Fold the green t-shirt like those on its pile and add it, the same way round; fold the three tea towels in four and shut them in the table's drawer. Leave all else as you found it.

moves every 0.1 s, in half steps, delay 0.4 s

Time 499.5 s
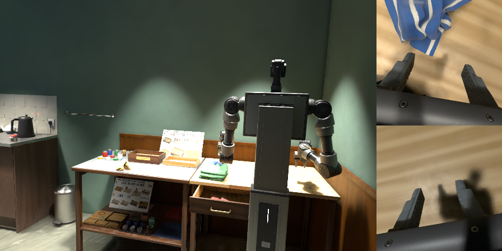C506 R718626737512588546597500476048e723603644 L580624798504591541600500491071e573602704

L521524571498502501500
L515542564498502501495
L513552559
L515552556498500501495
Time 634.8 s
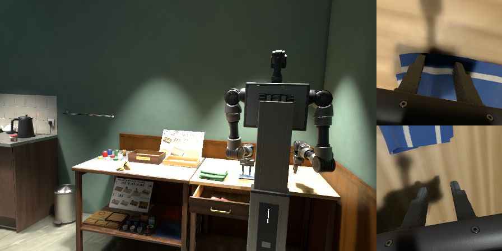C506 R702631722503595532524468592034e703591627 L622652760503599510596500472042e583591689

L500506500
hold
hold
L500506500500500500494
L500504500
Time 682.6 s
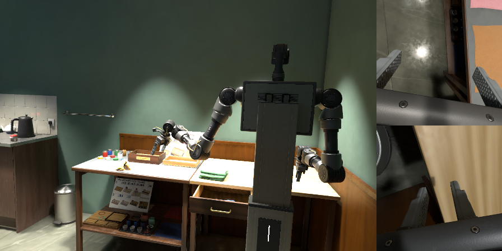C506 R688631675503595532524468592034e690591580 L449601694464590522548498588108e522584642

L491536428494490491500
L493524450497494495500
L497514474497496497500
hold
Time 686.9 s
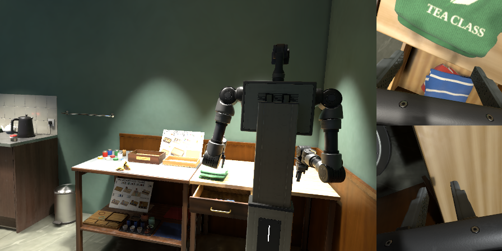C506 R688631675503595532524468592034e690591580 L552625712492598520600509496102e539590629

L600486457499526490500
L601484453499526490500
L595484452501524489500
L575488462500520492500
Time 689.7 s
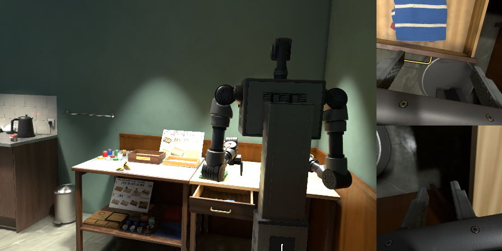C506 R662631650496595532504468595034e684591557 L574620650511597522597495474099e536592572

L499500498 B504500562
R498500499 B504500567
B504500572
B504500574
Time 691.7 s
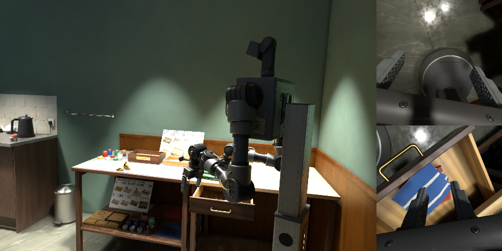C506 R550631655470595512419468549034e643591629 L508620577486597520569495572099e557592508

B503500545
B503500537
B502500531
B502500524
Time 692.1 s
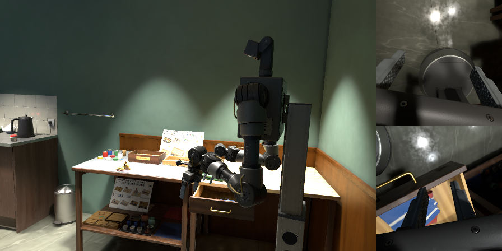C506 R533631644468595506411468533034e629591636 L506620560483597517555495583099e567592501

R502498501 B501500516
L501498502 B501500508
B503500501
B510500499
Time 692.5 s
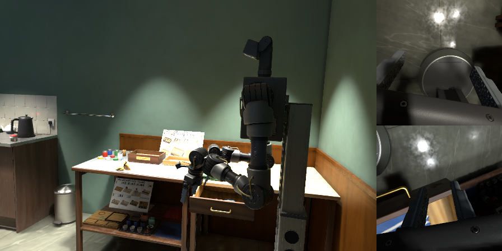C506 R524631636468595503408468524034e619591638 L506620550481597515546495589099e573592497

B520500499
B530500500
B540500501
R494504502 B548500501
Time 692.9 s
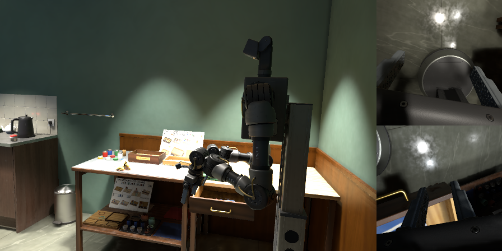C506 R522631635467595502408468522034e617591638 L506619548481597515544495590099e575592496

B555500501
B560500500
B565500499
B570500499
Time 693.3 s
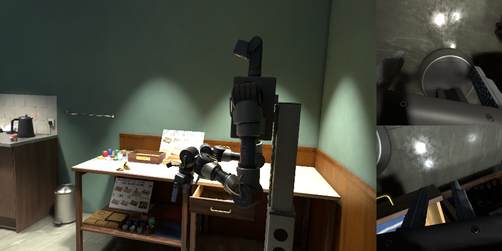C506 R509631639467594502408468522034e606591641 L492619552481597515544495589099e563592499

B570500499
B569500499
B570500498
B566500498
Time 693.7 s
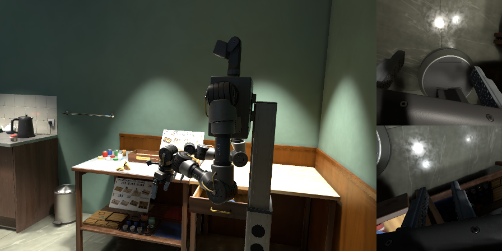C506 R484631645467594502408468523034e582591648 L467619559481597515545495589099e539592506

B561500499
B555500499
B547500499
B539500499
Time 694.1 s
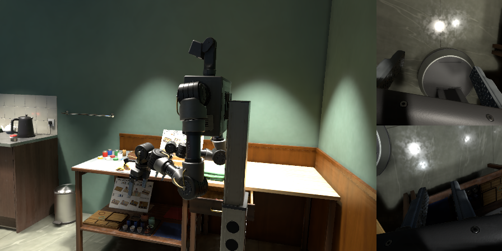C506 R455631653468595502408468523034e553591655 L438619567481597515545495589099e510592514

L506498498 B530500500
B520500500
B510500500
hold
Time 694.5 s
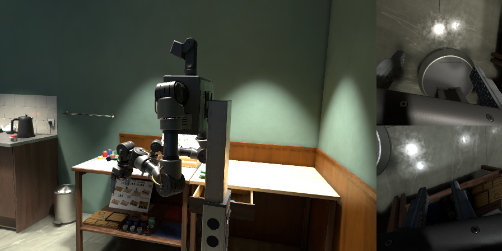C506 R434631660468595502408468523034e531591662 L416620574481597515545495589099e487592520

hold
hold
hold
hold
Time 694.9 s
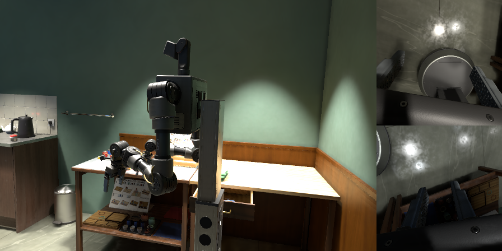C506 R426631662468595502408468523034e521591664 L409620575481597515545495589099e478592523

B501500500
B505500500
B512500500
B521500500
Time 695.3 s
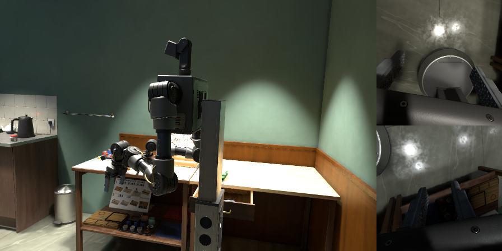C506 R427631661467595502408468523034e522591664 L410619575481597515545495589099e478592523

B530500501
B537500501
B544500501
B551500501
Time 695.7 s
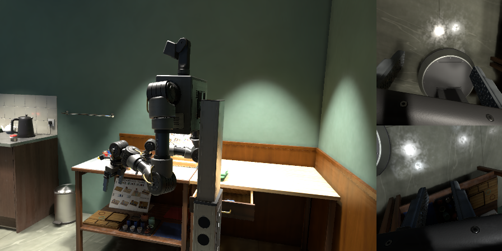C506 R425631662467594503408467523034e520591665 L407619576481597515545495589099e476592523

B555500501
B560500500
B565500500
B569500500
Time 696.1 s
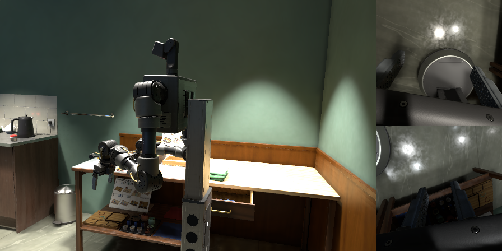C506 R408631667467595503408468523034e505591669 L390619581481597515545495589099e461592527

B572500500
B573500499
B573500499
B572500500
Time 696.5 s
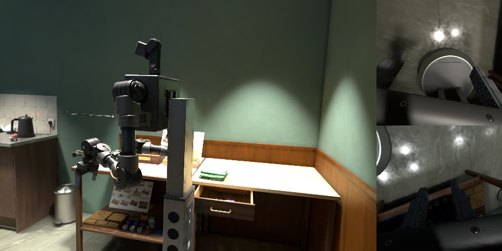C506 R383631674467595503408468523034e481591675 L365619587481597515545495589099e437592534

B571500500
B570500500
B566500499
B561500500
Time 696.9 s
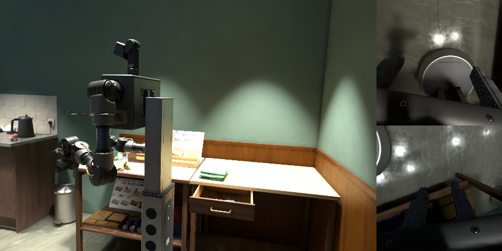C506 R353631682468595502408468523034e451591684 L335620596481597515545495589099e407592542

B557500500
B551500500
B545500499
B538500500
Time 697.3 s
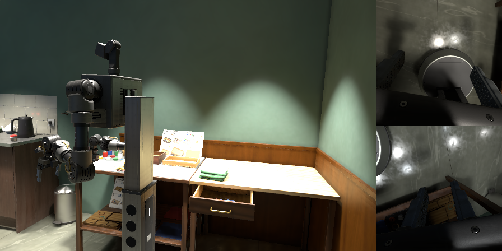C506 R325631690468595502408468523034e423591691 L307620604481597515545495589099e379592550

B530500500
B523500500
B514500500
B507500500
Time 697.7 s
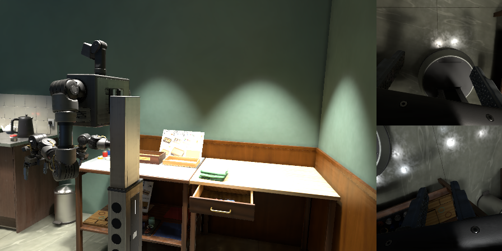C506 R305631695468595502408468523034e402591697 L287620609481597515545495589099e357592556

B502500496
B501500490
B501500483
B503500476
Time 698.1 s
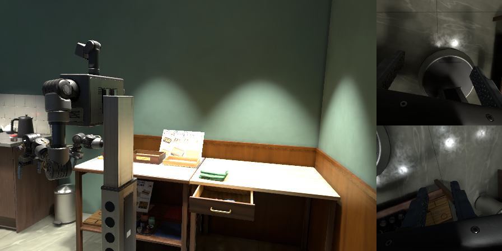C506 R296631698468595502408468523034e392591700 L279620612481597515545495589099e348592559

B504500469
R501500502 L499500502 B505500463
B506500457
B507500451
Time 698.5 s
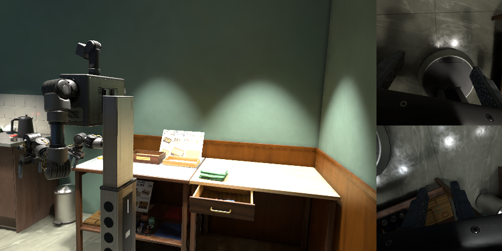C506 R299631700468595504409468526034e393591700 L278619615482597516548495587099e345592560

B508500444
B508499438
B509499434
L501500502 B510499430
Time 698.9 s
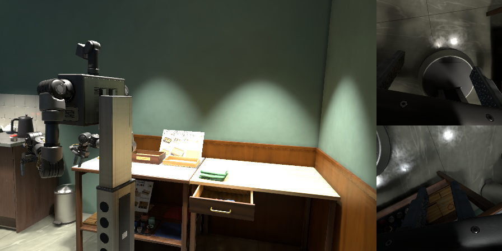C506 R305631710468595507413468537034e398591698 L275619627483597518558495581099e336592564

B510499426
B510499423
R502500501 B511499419
B512499416
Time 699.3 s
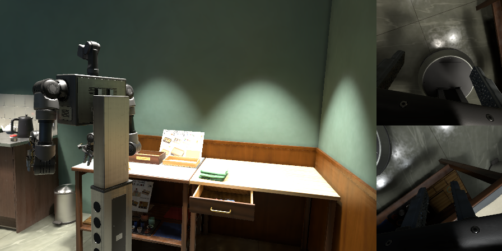C506 R318631723470595513421468552034e407591695 L273620647487597521572495569099e322592573

B512499416
B512499414
B512499413
B512499414
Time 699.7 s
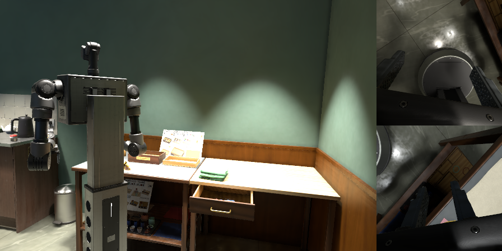C506 R338631736474595520435468569034e417591687 L276620673492597523586495551099e307592589

B511499414
B511499415
B511499417
B511499421
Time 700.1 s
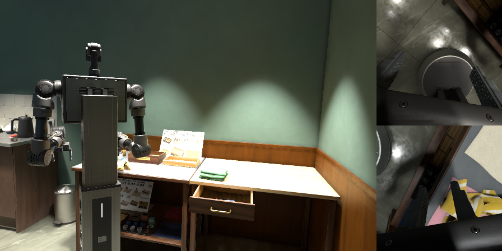C506 R361631744480595525455468583034e426591677 L286620699498597524596495527099e295592610

B511499422
B510499427
B510499431
B509499434
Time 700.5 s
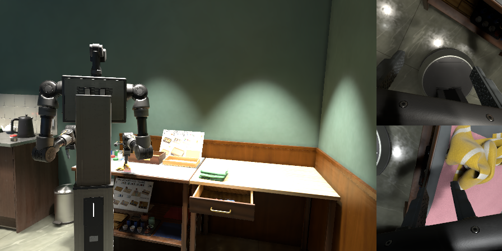C506 R386631746487595530476468592034e432591665 L302620721504597524600495503099e288592633

B508499440
R498500501 B507499445
B507499450
B506499457
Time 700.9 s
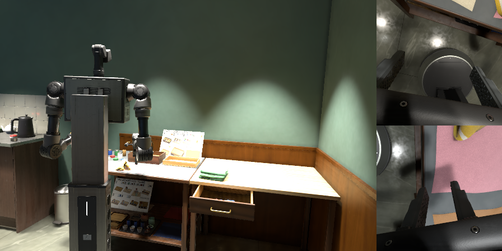C506 R407631743493595532497468595034e435591654 L320620737509597522598495481099e287592654

B505499463
L498500499 B504499471
B503499477
B502499484
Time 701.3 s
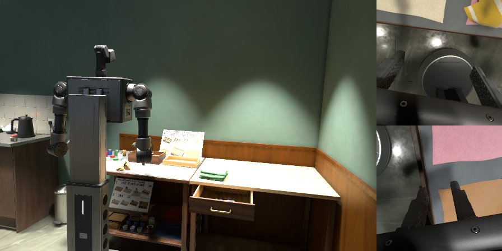C506 R422631738498595533512468594034e436591645 L335620745513597521594495466099e290592670

R498500501 B501499491
hold
hold
hold
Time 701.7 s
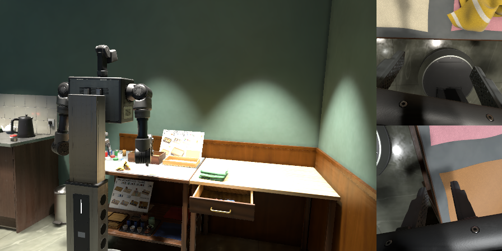C506 R429631734501595533519468593034e435591640 L342620749514597519591495459099e292592678

L514498505500498500500 B500500500
L530498511501494502500
L546496517501490502500
L555494521499488502500
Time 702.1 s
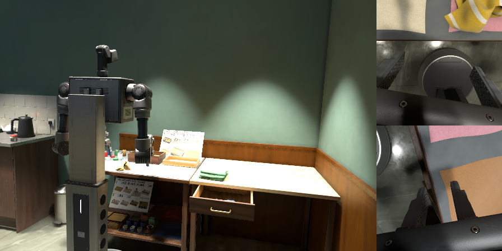C506 R430631734501595532520468593034e435591640 L343620749515597519590495458099e293592679

L562494523499488502500
L564494523501488502500
L564494523501488502500
L559492522500488500500
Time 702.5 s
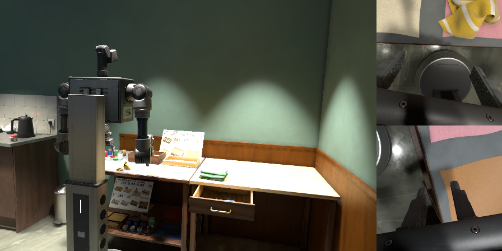C506 R430631734502595533520468592034e435591640 L350619751512597520593496462099e293592686

L548494516500492500500
L534496512500494500500
L518498506
hold
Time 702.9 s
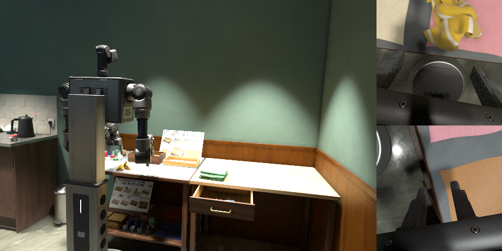C506 R430631734502595533520468592034e435591640 L363618756508597521596498471099e299591699

hold
hold
L492508510502502501497
L485518522504506501493
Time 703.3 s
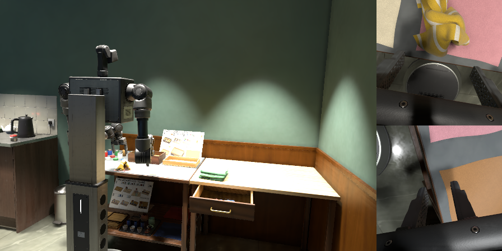C506 R430631734501595532520468592034e435591640 L369617758507597522597499475099e305590705

L475528538507510502500
L470536543509514504496
L467538546511516503500
L468534544511518503500
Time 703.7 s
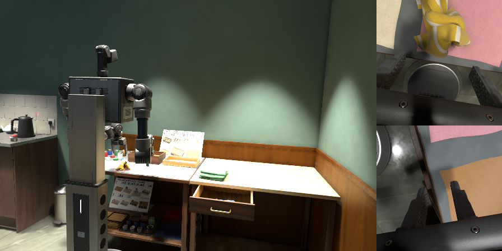C506 R430631734501595533520468592034e435591640 L368618760507597523596499473092e305590705

L475524531506522507500
L485512521502530508496
L487508514498534509500
L487506512499536511500
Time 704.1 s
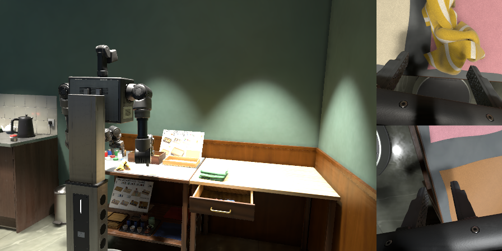C506 R430631734501595532520468593034e435591640 L362626769508596528593503464088e302590704

L488508511499536511500
L487508514499536511497
L487508514499534511500
L487506514499534511500
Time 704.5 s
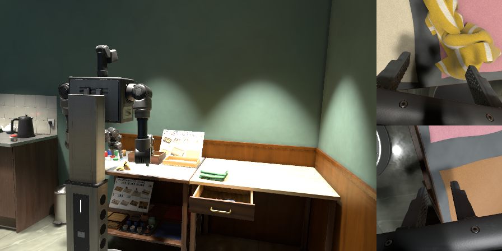C506 R430631734501595532520468592034e435591640 L359629773508596527583508445084e303591701

L487506514499534511500
L487506514499536511496
L487508514499536511500
L487508512497534511500
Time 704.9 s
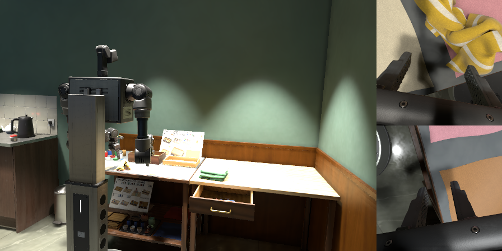C506 R430631734502595532520468592034e435591640 L356630776507597524565513425081e307591701

L488508509496534509500
L491510506494536508497
L493512504491536506500
L493512504492534508500
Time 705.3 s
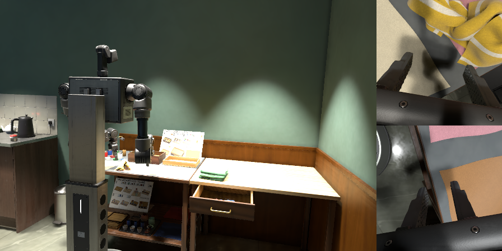C506 R430631734502595533520468592034e435591640 L354632779506598521543517411077e309591702

L493512504492534508500
L491512504492534508497
L493512504491536506500
L493510504493534506500
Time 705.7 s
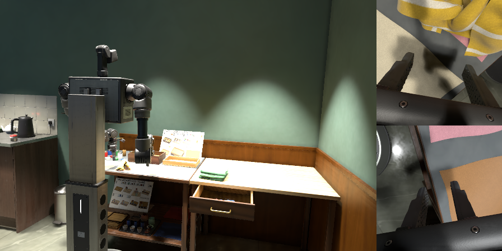C506 R430631734501595533520468592034e435591640 L352634780505599515518513403074e313590704

L494508502493526506500
L494506502495518503500
L498502501498510501500
hold
